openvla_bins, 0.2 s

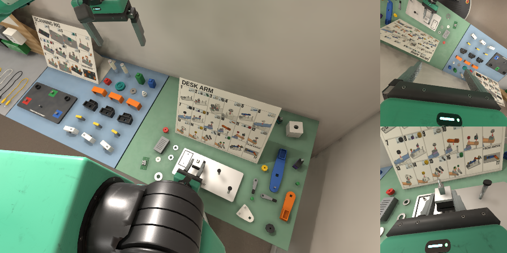R 32 167 933, 44 -60 67, 89 36 -27, 42. L -183 -227 550, 11 42 90, -99 -6 15, 110. Base. Camera 968, -11 -42 -90

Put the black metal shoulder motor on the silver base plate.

128 128 128 128 128 128 73 128 130 131 128 128 128 255 128 128 128
